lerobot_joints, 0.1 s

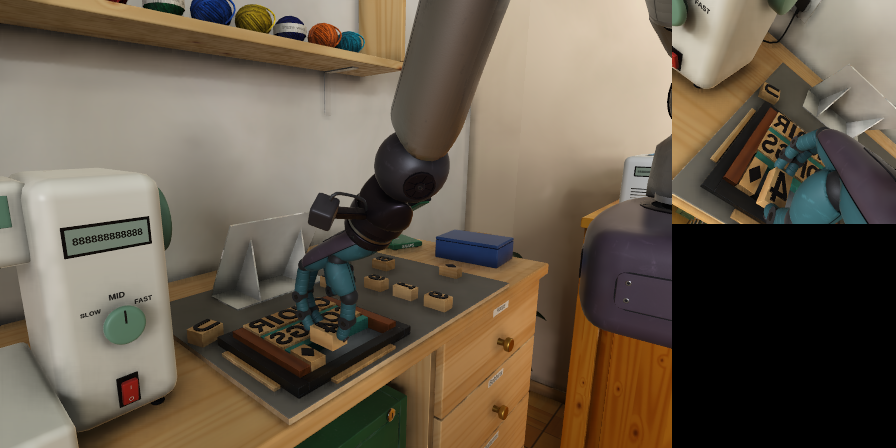R joints -70 47 -40 129 -8 -17 55, 419 177 828, 0 0 -100, 100 0 0, 38, tips 15 20 124, 24 72 125, 6 72 125, -10 43 56, -22 42 51. Torso joints 684. Base. Camera 63 521 1062, 69 -70 -20, -72 -70 -1
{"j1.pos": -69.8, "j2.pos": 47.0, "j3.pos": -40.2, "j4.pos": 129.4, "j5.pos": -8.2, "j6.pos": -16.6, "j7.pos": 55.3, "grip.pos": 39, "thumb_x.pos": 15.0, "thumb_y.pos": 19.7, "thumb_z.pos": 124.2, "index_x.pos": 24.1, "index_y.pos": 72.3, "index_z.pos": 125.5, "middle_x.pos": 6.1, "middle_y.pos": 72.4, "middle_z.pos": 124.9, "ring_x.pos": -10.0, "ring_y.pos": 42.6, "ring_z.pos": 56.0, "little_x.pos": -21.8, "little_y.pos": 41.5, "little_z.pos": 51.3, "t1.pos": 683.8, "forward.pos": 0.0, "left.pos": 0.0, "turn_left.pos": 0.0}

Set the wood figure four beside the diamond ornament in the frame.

{"j1.pos": -69.5, "j2.pos": 46.9, "j3.pos": -40.2, "j4.pos": 129.5, "j5.pos": -8.4, "j6.pos": -16.8, "j7.pos": 55.2, "grip.pos": 24, "thumb_x.pos": 16.5, "thumb_y.pos": 30.8, "thumb_z.pos": 122.2, "index_x.pos": 22.7, "index_y.pos": 65.8, "index_z.pos": 124.4, "middle_x.pos": 5.9, "middle_y.pos": 67.0, "middle_z.pos": 123.3, "ring_x.pos": -10.1, "ring_y.pos": 42.7, "ring_z.pos": 55.7, "little_x.pos": -21.1, "little_y.pos": 40.6, "little_z.pos": 52.0, "t1.pos": 683.8, "forward.pos": 0.0, "left.pos": -0.2, "turn_left.pos": 0.0}
